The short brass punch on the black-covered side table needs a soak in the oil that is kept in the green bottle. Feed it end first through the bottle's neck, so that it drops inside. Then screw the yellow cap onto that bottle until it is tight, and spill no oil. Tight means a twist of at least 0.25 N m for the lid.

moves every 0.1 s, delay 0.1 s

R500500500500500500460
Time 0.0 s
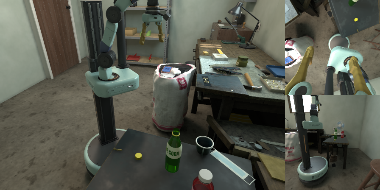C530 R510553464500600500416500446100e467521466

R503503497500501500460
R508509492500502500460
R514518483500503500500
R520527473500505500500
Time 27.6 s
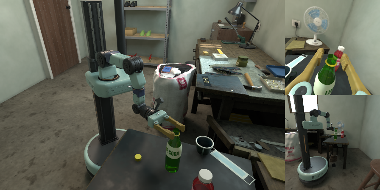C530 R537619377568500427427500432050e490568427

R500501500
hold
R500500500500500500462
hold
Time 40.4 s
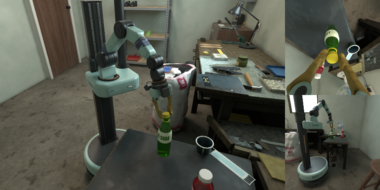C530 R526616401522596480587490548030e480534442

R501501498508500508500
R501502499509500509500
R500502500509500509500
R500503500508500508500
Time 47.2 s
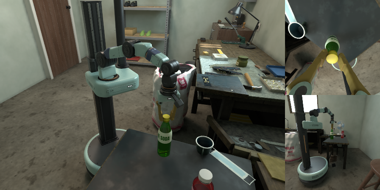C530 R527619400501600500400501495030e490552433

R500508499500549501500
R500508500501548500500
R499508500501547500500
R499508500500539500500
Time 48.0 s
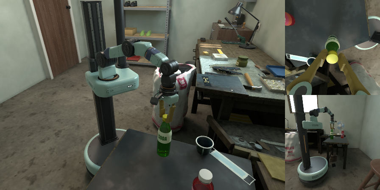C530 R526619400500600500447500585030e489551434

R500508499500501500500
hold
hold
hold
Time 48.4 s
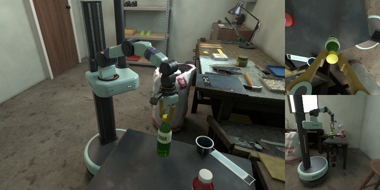C530 R526619400501600500447501585030e489551433

hold
hold
hold
hold
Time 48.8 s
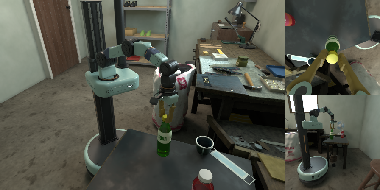C530 R526619400501600500447501585030e489551433

hold
hold
hold
hold
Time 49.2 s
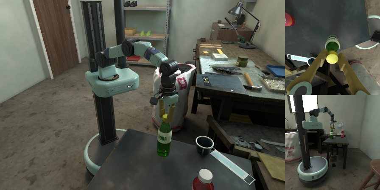C530 R526619400501600500447501585030e489551433

hold
hold
hold
hold
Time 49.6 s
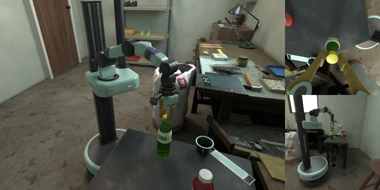C530 R526619400501600500447501585030e489551433

hold
hold
hold
hold
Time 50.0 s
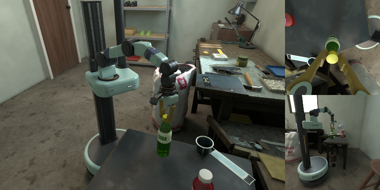C530 R526619400501600500447501585030e489551433

hold
hold
hold
hold
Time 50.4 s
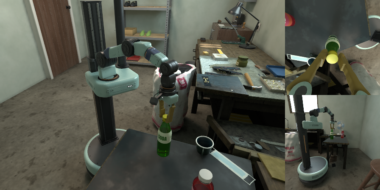C530 R526619400501600500447501585030e489551433

hold
hold
hold
hold
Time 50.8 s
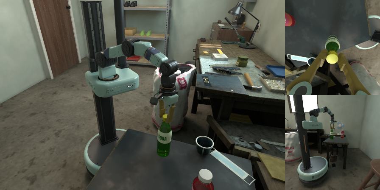C530 R526619400501600500447501585030e489551433

hold
hold
hold
hold
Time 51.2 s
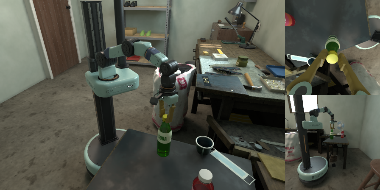C530 R526619400501600500447501585030e489551433

hold
hold
hold
hold
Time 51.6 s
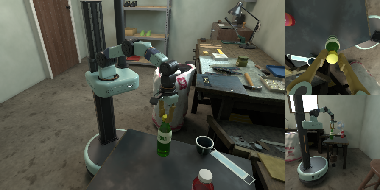C530 R526619400501600500447501585030e489551433

hold
hold
hold
hold
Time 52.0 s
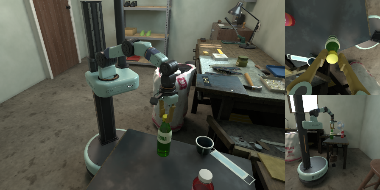C530 R526619400501600500447501585030e489551433

hold
hold
hold
hold
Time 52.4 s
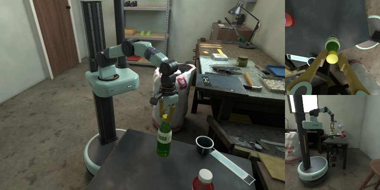C530 R526619400501600500447501585030e489551433

hold
hold
hold
hold
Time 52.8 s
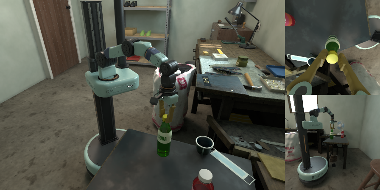C530 R526619400501600500447501585030e489551433

hold
hold
hold
hold
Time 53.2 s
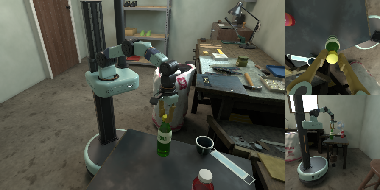C530 R526619400501600500447501585030e489551433

hold
hold
hold
hold
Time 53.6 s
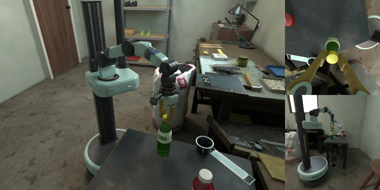C530 R526619400501600500447501585030e489551433

hold
hold
hold
hold
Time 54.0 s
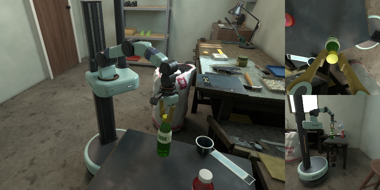C530 R526619400501600500447501585030e489551433

hold
hold
hold
hold
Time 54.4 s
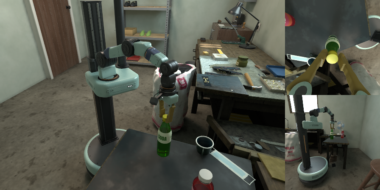C530 R526619400501600500447501585030e489551433

hold
hold
hold
hold
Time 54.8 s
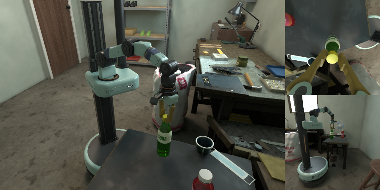C530 R526619400501600500447501585030e489551433

hold
hold
hold
hold
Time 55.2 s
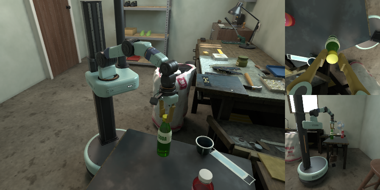C530 R526619400501600500447501585030e489551433

hold
hold
hold
hold
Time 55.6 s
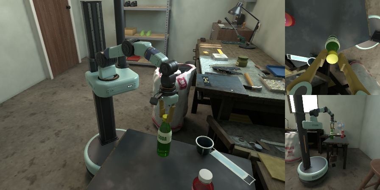C530 R526619400501600500447501585030e489551433

hold
hold
hold
hold
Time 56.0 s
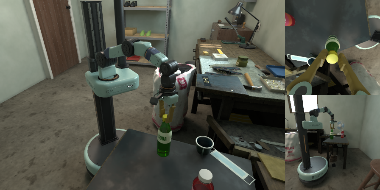C530 R526619400501600500447501585030e489551433

hold
hold
hold
hold
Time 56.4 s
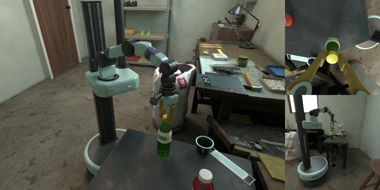C530 R526619400501600500447501585030e489551433

hold
hold
hold
hold
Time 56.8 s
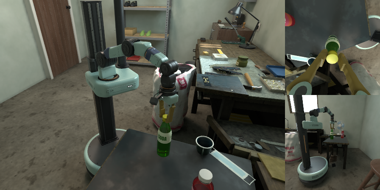C530 R526619400501600500447501585030e489551433

hold
hold
hold
hold
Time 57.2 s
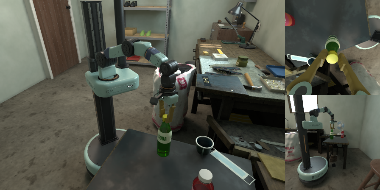C530 R526619400501600500447501585030e489551433

hold
hold
hold
hold
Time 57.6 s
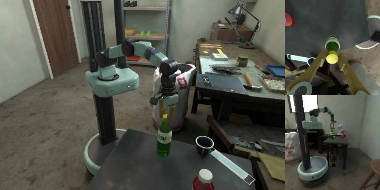C530 R526619400501600500447501585030e489551433

hold
hold
hold
R501506499
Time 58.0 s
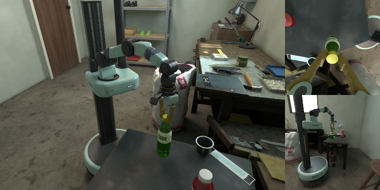C530 R526619400501600500447501585030e489551433

R501504499
R500500499
R499496500
R495490499
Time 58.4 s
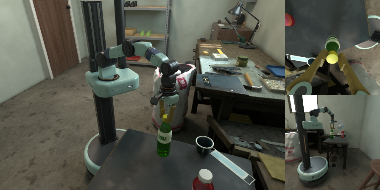C530 R526619400500600500447500585030e489551434

R490485499500501500500
R481486498500503500500
R471489496500504500500
R460492496500505501500
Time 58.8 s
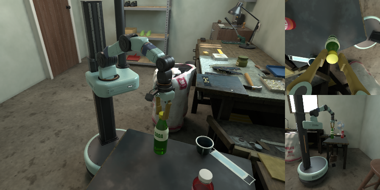C530 R520615399501600500450500587030e486546434

R452495497500507501500
R447497497500508501500
R444499497500508501500
R444499497500508501500
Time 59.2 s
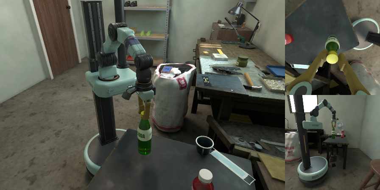C530 R500613396501600500459500591030e475535435

R444499498500508501500
R444499498500508501500
R444499499500508502500
R445499502500508502500
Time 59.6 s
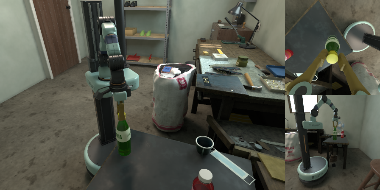C530 R478613395502600500469500595030e463529437

R445499507500508501500
R446499511500508501500
R447499515500508502500
R448499518501508502500
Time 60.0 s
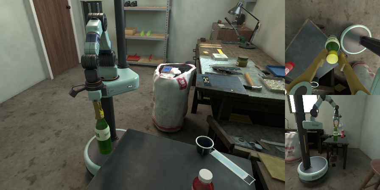C530 R452613397502600500482501598030e453526439

R448499519501508501500
R448499520501508501500
R450501519500508502500
R456507518500507502500
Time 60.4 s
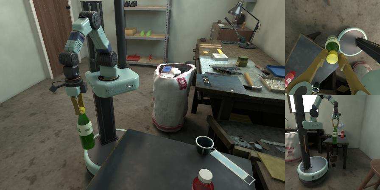C530 R429613404502600500494500600030e444525443

R463515515501505501500
R472527510501504501500
R480537506
R490546503500501501500
